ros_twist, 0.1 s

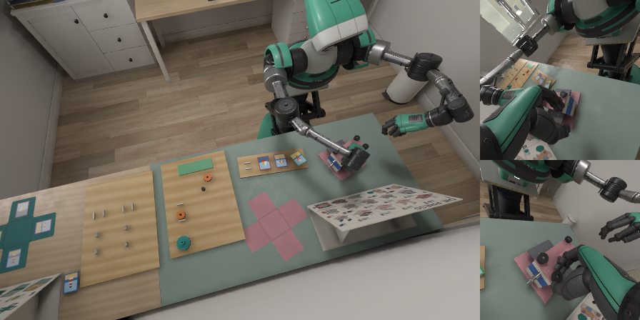R 579 -54 123, 0 0 -100, -63 78 0, 21, tips 15 28 125, 24 65 125, 7 64 125, -10 41 66, -21 39 60. L 541 145 196, -1 0 -100, 49 87 0, 34, tips 15 -22 124, 23 -71 126, 7 -71 125, -10 -40 66, -22 -39 59. Base. Camera 887 -566 1021, -43 8 -90, 25 97 -4

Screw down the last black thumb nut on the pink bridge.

right_twist: {linear: {x: 0.007, y: -0.003, z: -0.007}, angular: {x: 0.02, y: -0.06, z: -1.66}}
right_gripper: {position: 0.004}
right_thumb: {thumb_x: 0.002, thumb_y: 0.093, thumb_z: -0.038}
right_index: {index_x: 0.000, index_y: -0.044, index_z: -0.010}
right_middle: {middle_x: 0.000, middle_y: -0.045, middle_z: -0.020}
right_ring: {ring_x: 0.000, ring_y: -0.001, ring_z: -0.025}
right_little: {little_x: 0.000, little_y: 0.000, little_z: -0.010}
left_twist: {linear: {x: 0.000, y: 0.000, z: 0.000}, angular: {x: 0.00, y: 0.00, z: 0.00}}
left_gripper: {position: 0.034}
left_thumb: {thumb_x: 0.000, thumb_y: 0.000, thumb_z: 0.000}
left_index: {index_x: 0.000, index_y: 0.000, index_z: 0.000}
left_middle: {middle_x: 0.000, middle_y: 0.000, middle_z: 0.000}
left_ring: {ring_x: 0.000, ring_y: 0.000, ring_z: 0.000}
left_little: {little_x: 0.000, little_y: 0.000, little_z: 0.000}
cmd_vel: {linear: {x: 0.000, y: 0.000}, angular: {z: 0.00}}
